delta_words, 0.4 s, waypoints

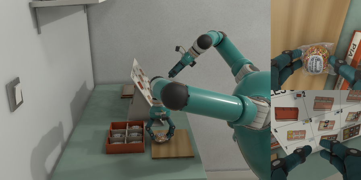R 159 440 1632, -67 71 23, 34 1 94, 15, tips 0 -16 145, 12 16 147, -12 15 147. L 71 628 1311, 0 100 1, -99 0 -11, 47, tips 0 32 145, 12 -32 147, -12 -32 147. Base. Camera 671, -2 30 95, 100 6 0

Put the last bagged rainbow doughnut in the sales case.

R right 0 tipaway 0 open 1t500500500i500500500m500500500 L right 1 up 44 near 1 close 4t500498500i500501499m500501500
